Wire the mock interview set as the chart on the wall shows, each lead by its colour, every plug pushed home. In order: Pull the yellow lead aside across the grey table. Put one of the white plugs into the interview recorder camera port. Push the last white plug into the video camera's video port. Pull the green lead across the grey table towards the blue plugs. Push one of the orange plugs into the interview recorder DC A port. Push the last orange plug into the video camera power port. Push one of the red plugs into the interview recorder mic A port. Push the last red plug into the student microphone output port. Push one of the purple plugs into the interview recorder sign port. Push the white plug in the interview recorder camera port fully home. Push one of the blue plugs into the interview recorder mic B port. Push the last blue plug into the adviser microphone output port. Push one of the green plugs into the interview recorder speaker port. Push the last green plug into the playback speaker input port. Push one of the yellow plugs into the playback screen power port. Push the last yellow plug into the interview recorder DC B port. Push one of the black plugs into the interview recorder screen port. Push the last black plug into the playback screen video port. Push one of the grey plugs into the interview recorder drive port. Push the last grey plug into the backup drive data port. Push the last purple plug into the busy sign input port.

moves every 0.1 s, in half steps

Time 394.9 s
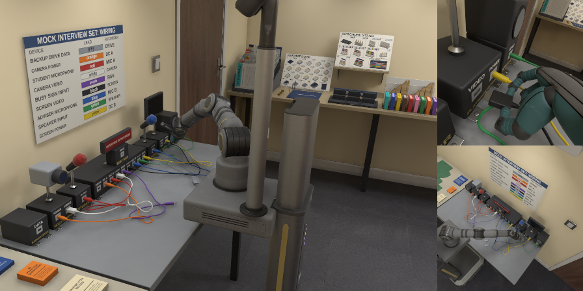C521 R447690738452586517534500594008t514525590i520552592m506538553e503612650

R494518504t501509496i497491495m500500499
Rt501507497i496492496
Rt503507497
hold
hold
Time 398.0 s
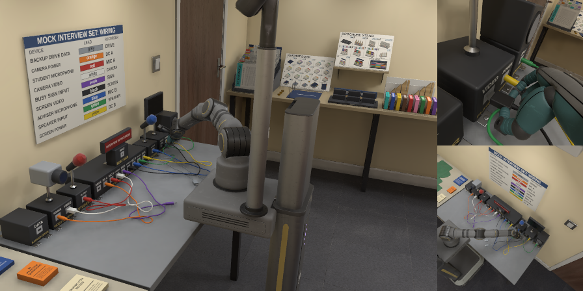C521 R443692740453586517526495596009t515524591i515552591m506538553e501617650

R496502500
R497506503
R497506503
R496500500
R494498499
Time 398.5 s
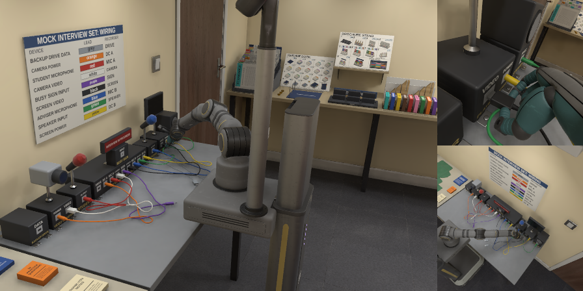C521 R443692740453586517526495596008t515524591i515552591m506538553e501618650

R495496498
hold
hold
hold
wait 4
R494502499
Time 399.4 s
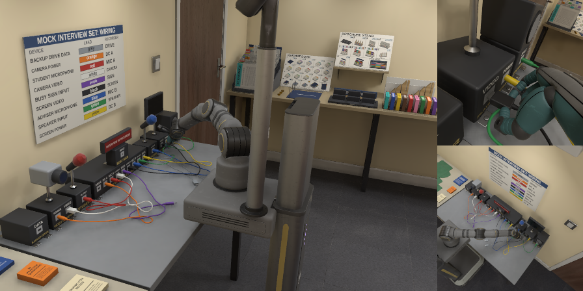C521 R442692740453586517526495596008t515524591i515552591m506538553e501618650

R492504499
hold
hold
R490500498
R487500499
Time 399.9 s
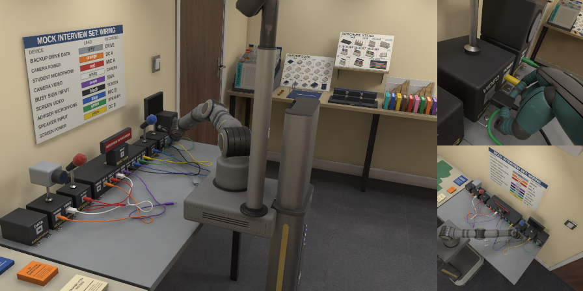C521 R442693740453586517526495596008t515524591i515552591m506538553e500618650

R485500500
R483500499
R480500500
R478498499
R478500499
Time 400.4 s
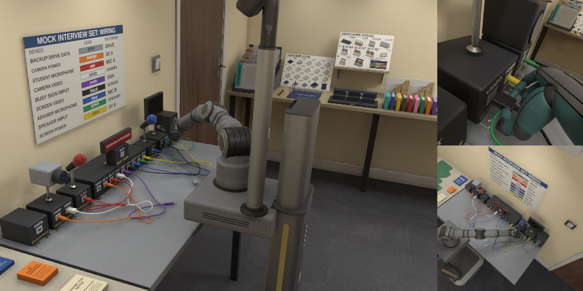C521 R441693741453586517526495596008t513525591i515553591m506538553e500620650

R478498499
R478500499
R481500498
R480500500
hold
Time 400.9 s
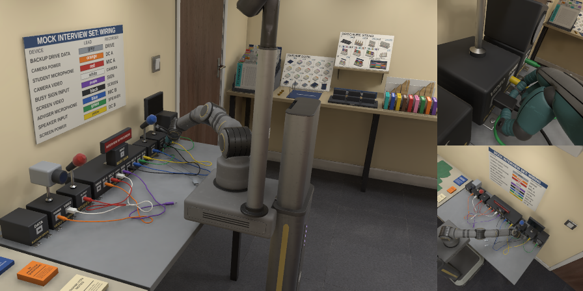C521 R440693741453586517526495596009t513524591i515552591m506538553e499621650

R481500498
hold
hold
R488500497
R494500495
R497500492
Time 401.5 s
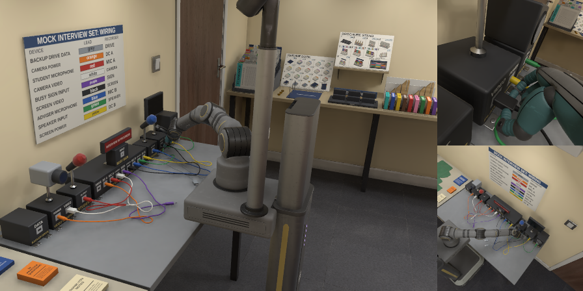C521 R440693741453586517526495596009t512524591i515552591m506538553e499621650

R501500492
R501500492
hold
hold
hold
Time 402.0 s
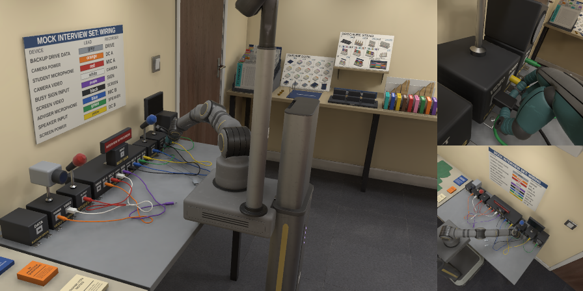C521 R440693740453586517526495596008t514525591i515553592m506538553e499619650

R501498498
hold
Rt501517490
hold
hold
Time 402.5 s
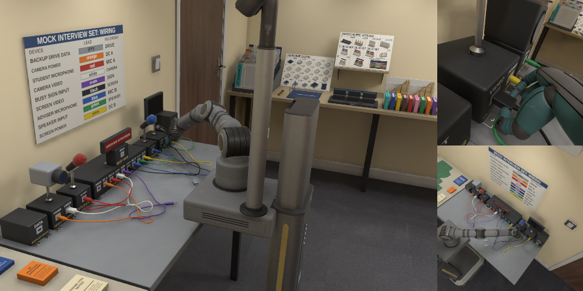C521 R440693740453586517526495596008t515525591i515553592m506538553e500619650

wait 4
Rt500509496i502491496
R499500497t500501500i500499500
R498500495t500499500i500501500
Rt500498500i500501500
Rt500497500i500501499
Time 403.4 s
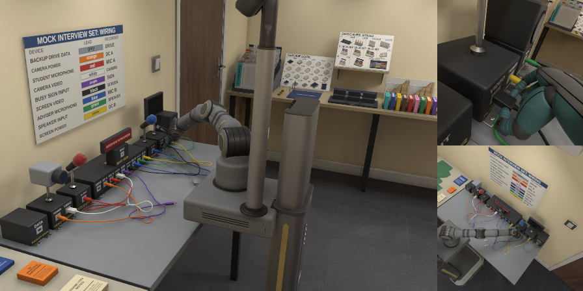C521 R440693740453586517526495596011t514524591i515555592m506538553e500619650

Rt500498500
Rt500499500
Rt500501500
R503498499
R508498497
R513494495
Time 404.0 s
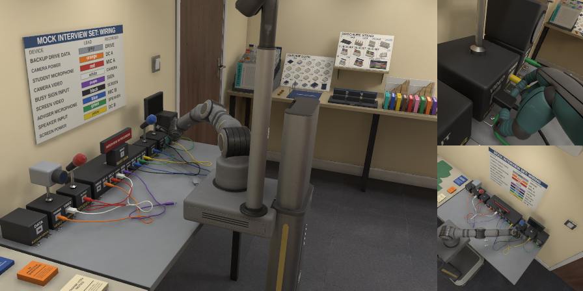C521 R441693740452586517526495597012t514523591i514556592m506538553e500618650

R519492493
R519480493
R519466493497500501500
R524450491
R536440488496500500500i500501500m500499504
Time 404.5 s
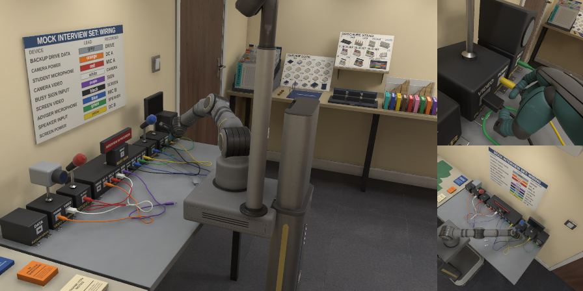C521 R445687738452586516526496597012t514523591i515555591m506538553e503610650

R552436482m500500505
R568440476m500500505
R576450473497500501500m500500505
R574458472496500500500
R563466476496500500500m500499503
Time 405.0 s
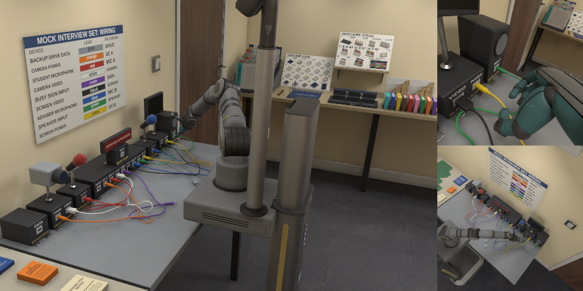C521 R458675734452586515526497597011t514523591i515556591m506538560e513594645

R550472481496500500500
R534480487
Rm500500501
hold
R500500500
